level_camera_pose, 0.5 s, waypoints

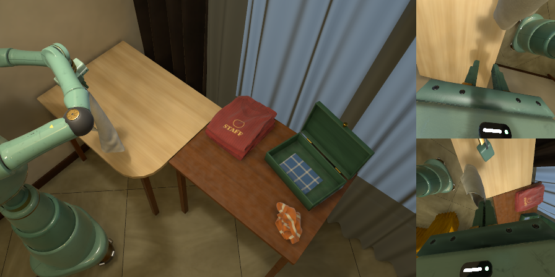R -484 1037 904, 15 97 19, 64 -24 73, 2. L -599 1216 1040, 6 100 7, -65 10 -75, 29. Base. Camera 1615, 1 84 54, 100 -2 0
R379759476515597519564476573002 L350804510506600507435510425029 B500500500

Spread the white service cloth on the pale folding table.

R379759476515597519564476573000 L351804510506600506435509425029 B485552500
